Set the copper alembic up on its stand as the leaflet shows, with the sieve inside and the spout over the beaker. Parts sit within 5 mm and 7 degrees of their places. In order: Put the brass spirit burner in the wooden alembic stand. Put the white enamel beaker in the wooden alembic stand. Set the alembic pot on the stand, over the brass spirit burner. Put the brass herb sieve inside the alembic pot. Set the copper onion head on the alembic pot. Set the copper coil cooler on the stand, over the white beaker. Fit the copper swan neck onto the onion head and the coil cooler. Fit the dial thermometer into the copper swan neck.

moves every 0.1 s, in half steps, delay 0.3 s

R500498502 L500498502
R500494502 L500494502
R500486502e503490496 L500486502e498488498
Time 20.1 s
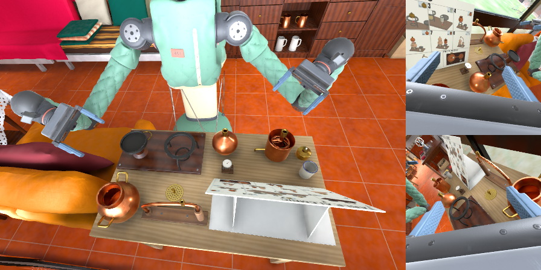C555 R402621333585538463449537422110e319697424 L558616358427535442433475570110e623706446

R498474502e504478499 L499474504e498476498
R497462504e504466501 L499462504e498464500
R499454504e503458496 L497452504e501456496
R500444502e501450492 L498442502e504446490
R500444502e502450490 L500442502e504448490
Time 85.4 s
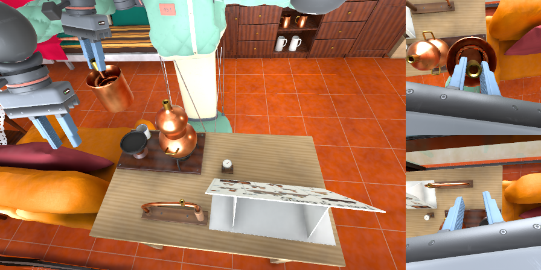C555 R418584303502594465400500494034e316567387 L414586360485595472412500547024e546537353

L500612500500520500500e504576490
L504614503500520500500e505576493
L506604503500518500500e505576495
L504594503500518500500e505566497
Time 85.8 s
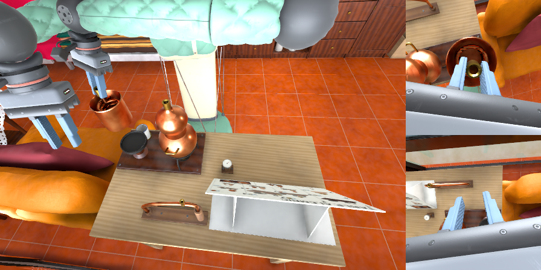C555 R418584303502594465400500494034e316567387 L410605359481595474419500558024e544551350

L504564503
L503542505500506500500
L503514505
hold
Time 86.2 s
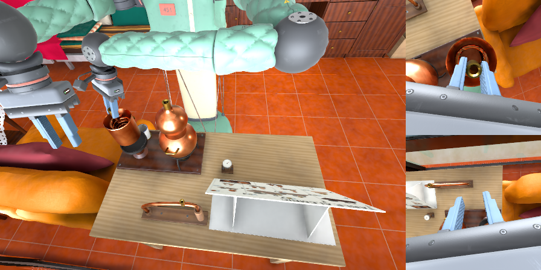C555 R418585303502594465400500494034e316568388 L410628359478595477427500568024e545562349

L504494503
hold
hold
hold
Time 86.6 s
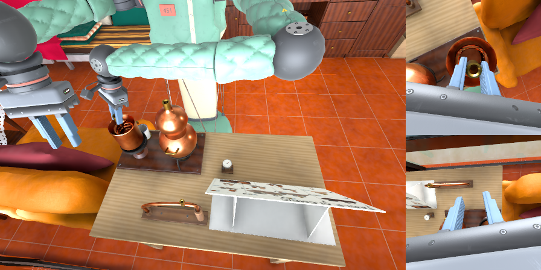C555 R418584303502594465400500494034e316568387 L410631359478595477428500569024e545564349

L504494503
L506494503
hold
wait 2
L502498502
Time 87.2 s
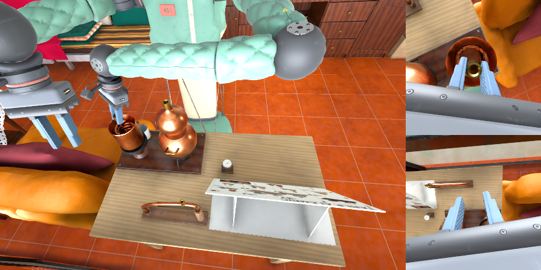C555 R418584303502594465400500494034e316568387 L411631359478595477428500569024e546564349

L504502503502498498500
L504506503
L502506502
L502508502
L504506503
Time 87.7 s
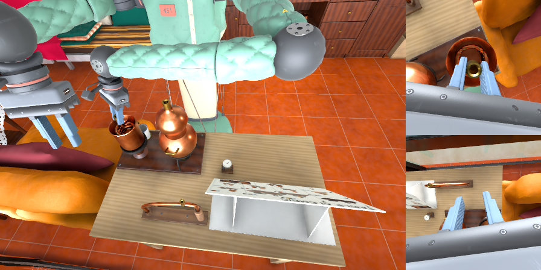C555 R418584303502594465400500494034e316568387 L411632359479595478427500568024e545565349

L504506503
L502506502
hold
L502500502
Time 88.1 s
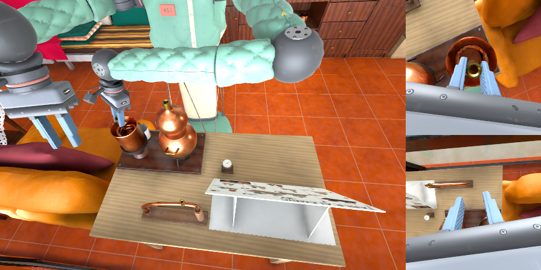C555 R418584303502594465400500494034e316568387 L411634359479595478427500568024e545566349

hold
L502496502
hold
hold
hold
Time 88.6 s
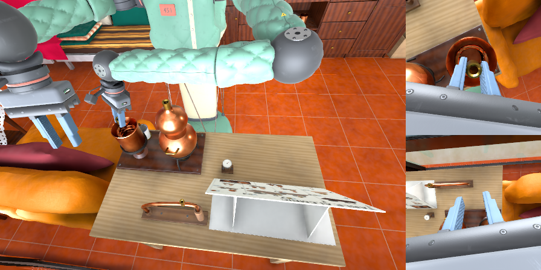C555 R418584303502594465400500494034e316568387 L411635359479595478427500568024e545567349

hold
hold
L502498502500500500527
hold
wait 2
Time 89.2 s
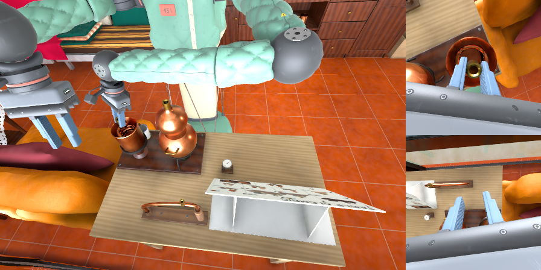C555 R418584303502594465400500494034e316568387 L411635359479595478427500568024e545567349

hold
hold
R504496503500500500512 L504484503500500500517
L504468503
L502442502500498502500
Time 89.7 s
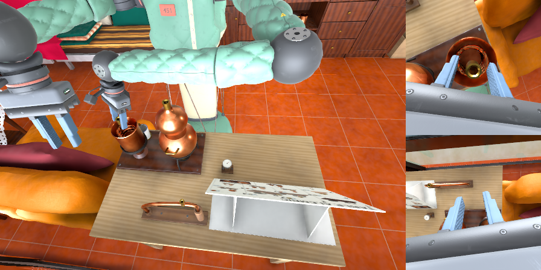C555 R418584303502594465400500494034e316568387 L411635359479595478427500568051e545567349

L506422501
L532420489500494500500
L563430476500492500500
L589450464500490500500e586476518
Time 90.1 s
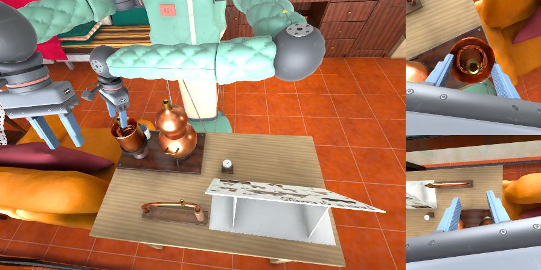C555 R419584303502594466400500494046e316568387 L411627359479595478426499568068e546562349

L600464460500492500500
L602472458500492500500
L602474458500490500500
L602474458500490500500
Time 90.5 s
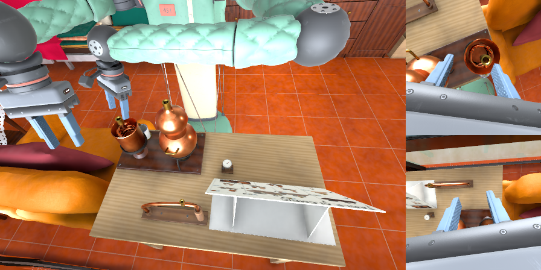C555 R419584303502594465400500494046e316568387 L424615353480595476423500563068e563555353

L604474460500492498500e595496538
L603480464500492498500e591494541
R504498503 L607486463500490500500
R510504502 L611498467500488500500
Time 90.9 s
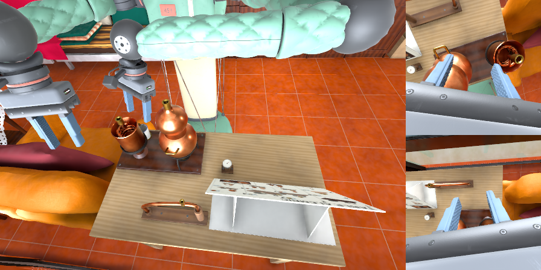C555 R418584303502594465400500494046e316568388 L447610343482595475419499558068e583554360

R522512500 L610508473500488500500
R543530497500498500500 L606524481498488500500e583524552
R562546494500496500500 L604540487498490500500e578528553
R576558494500496500500 L596556497500490500500e567538549
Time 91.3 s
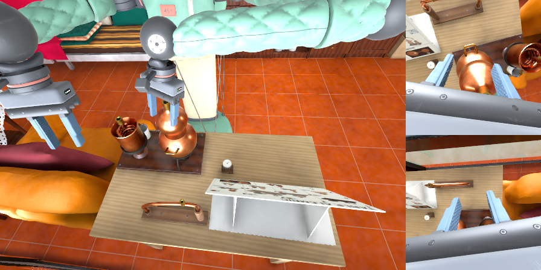C555 R420586303502594465400500494046e317569387 L469609336483595474415499552068e603555371

R584564493500494500500 L588568506500490500500e565542551
R586568492500494500500 L579580515500490500500
R584568491500496500500 L567586521500492498500
R583560489500496500500e568528458 L561582522500492498500
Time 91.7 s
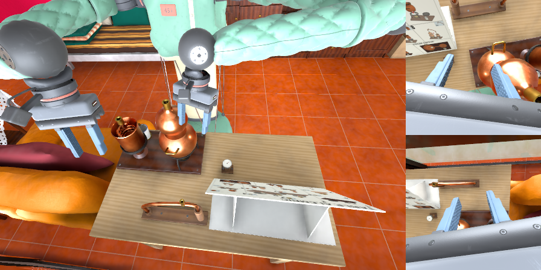C555 R432595301503594466400500492046e325573380 L487618335485595473411499546068e619561382

R584568491500494500500 L561590526500490500500
R584566493500494500500 L557590523498490500500
R582568493500496500500 L551594523500490500500
R581570489500496500500 L536598514500492500500e513548520
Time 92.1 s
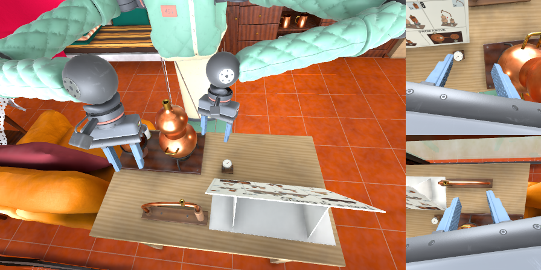C555 R452611298504594466401500488046e338580372 L503638339487595472408499540068e629570392

R571574485500496500500 L519602505500492500500e496544501
R552578482500496498500 L501598494
R528572480 L492584485
R509554483 L490560486
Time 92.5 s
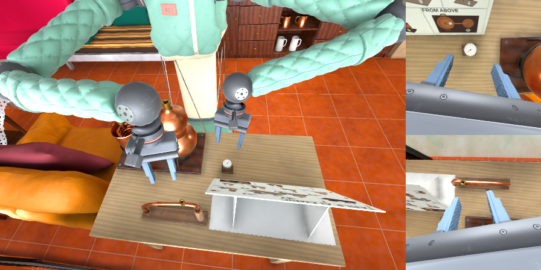C555 R467624296504594467401499485046e352588365 L511656342489595471406499535068e633579398

R503532492 L493536493
R500512498 L496514497
hold
L500496502
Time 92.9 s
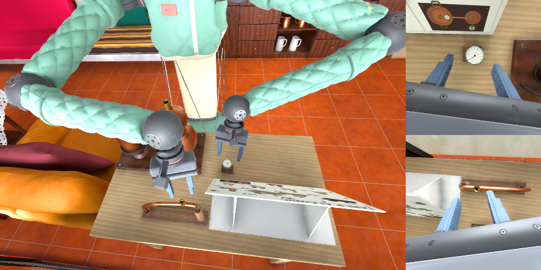C555 R473638292505594468401500484046e356594365 L510673339489595471406499533068e630587396

hold
hold
hold
R496498501 L496496501
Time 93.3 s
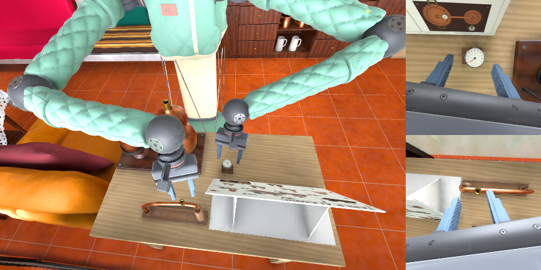C555 R474640292505594467401500484046e356594365 L510674339489595471406499533068e630587396

R491496503 L494496501
hold
hold
hold
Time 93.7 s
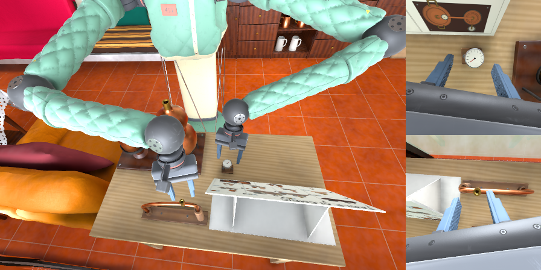C555 R473640292505594467401500484046e356594365 L510674338489595471406499533068e630587395

R496508497
R493518493
R494530489
R496532489
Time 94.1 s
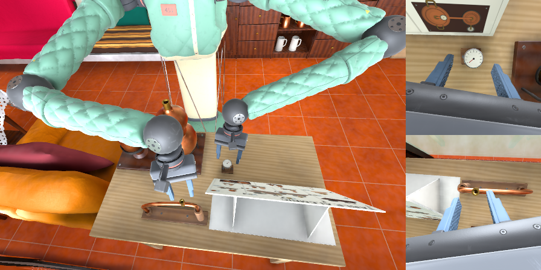C555 R472641291505594467401500484046e356594365 L510674338489595471406499533068e630587395

R499528492
R499520494
hold
R498502500
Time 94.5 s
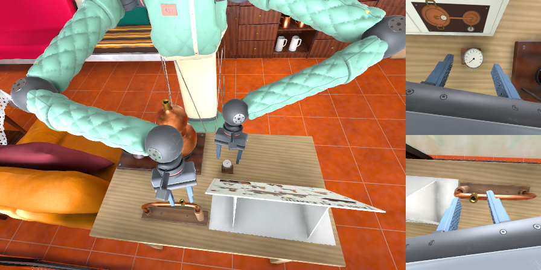C555 R472647289505594467401500484046e356598365 L510674338489595471406499533068e630587395

hold
hold
R498496502498500500462
hold
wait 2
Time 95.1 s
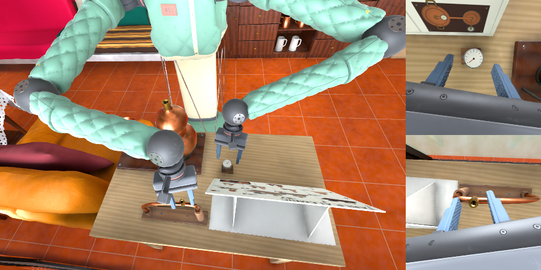C555 R472649289505594467401500484046e357598365 L510674338489595471406499533068e630587395

hold
hold
hold
hold
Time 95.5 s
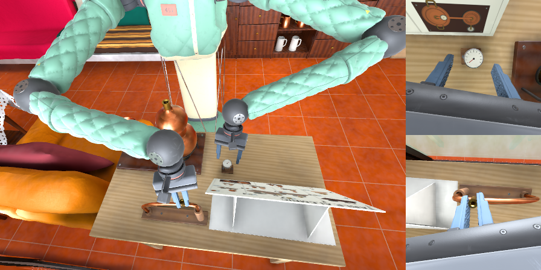C555 R472648289506594466401500484014e357598365 L510674338489595471406499533068e630587395

hold
hold
R499496504
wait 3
R498484502 L496506501
R498472502 L494516499498500498500e486506486
R498460502 L495526495
R499456504 L495530491
R499446506500500502500 L495528493
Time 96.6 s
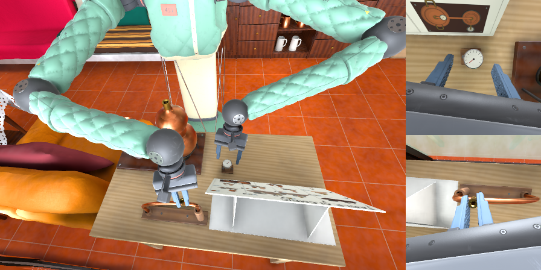C555 R472645289506594467401500484014e357597365 L509676338490595470406500533068e629588394

R496434512 L495520495
R488422535e488466498
R478418561e468466507
R473420581e464466510 L497496504
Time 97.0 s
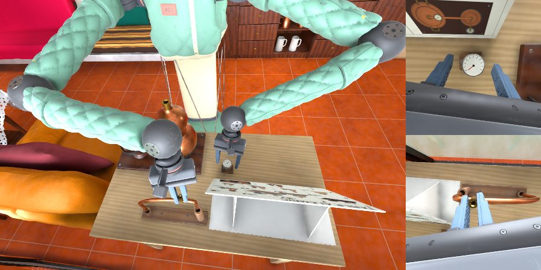C555 R472636289505594466401499484014e356592364 L509681336490595470406500533068e627590393

R472422587
R473424589502500500500
R471424589
R471426589
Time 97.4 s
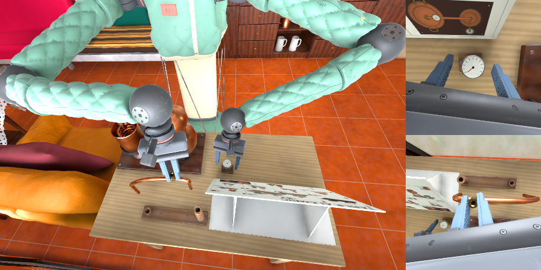C555 R468620303505594466401500484014e348584367 L508682336490595470406500533068e627591393

R472426587
R471424589
R471424589
R471424589
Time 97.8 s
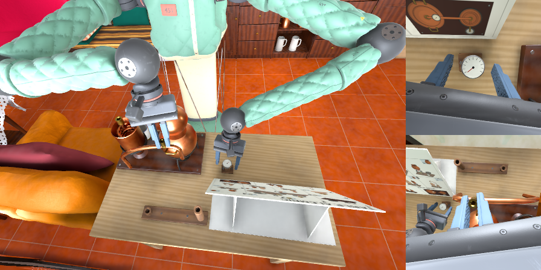C555 R461604323505594466401500484014e340578370 L509682336490595470406500533068e627591393

R471424589
R474424587e470438519 Le493506495
R474430587e464420524
R475452577e470444523 Le493498493
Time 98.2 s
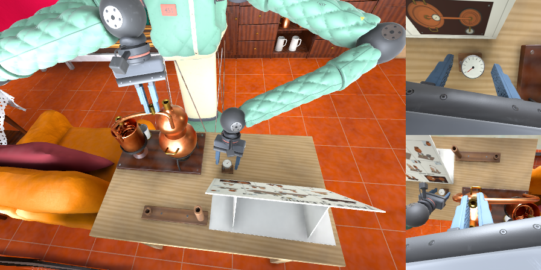C555 R456589341505594466401500484014e334571374 L509682336490595470406500533068e627591393

R480484562e477484517
R488510535
R494522513
R497516504
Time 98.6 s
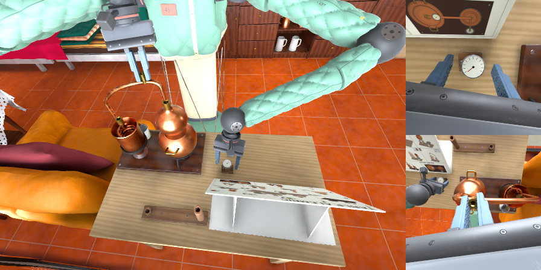C555 R452582355505594466401500484014e328559378 L509682336490595470406500533068e627590393

hold
hold
hold
hold
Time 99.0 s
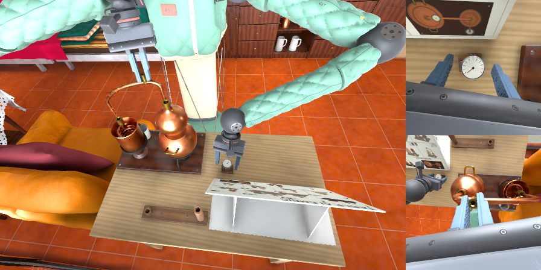C555 R452585355505594467401500484014e327561379 L508682336490595470406500533068e627591393

R498498502
L500498502
hold
hold
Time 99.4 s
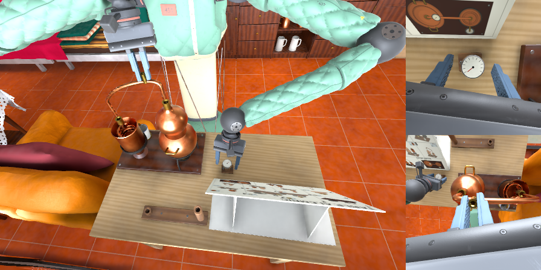C555 R452585355505594467401500484014e327561379 L509682336490595470406500533068e627591393

L500496502
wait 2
R497502504
R497506504
R498510502
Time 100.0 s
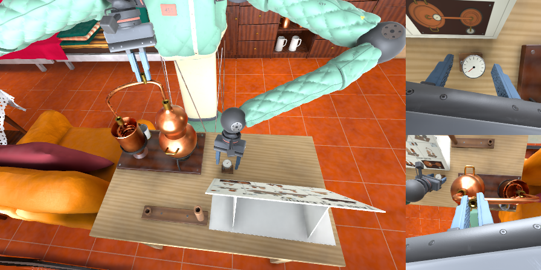C555 R452585355505594467401500484014e327561379 L509682336490595470406500533068e627591393

R498510502
R497510504
R497508504
R499508504
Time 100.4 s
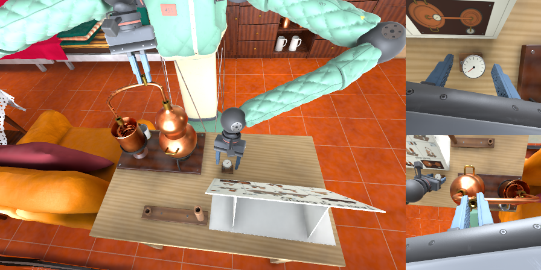C555 R451587355505594467401500484014e327562379 L509682336490595470406500533068e627591393

R499508504
R497512504
R496510501
R498508502
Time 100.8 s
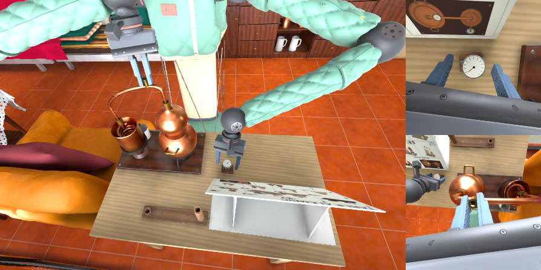C555 R452590355505594467401499484014e327563379 L509682336490595470406500533068e627590393

R497508504
R499510504
R497510504
R497506504
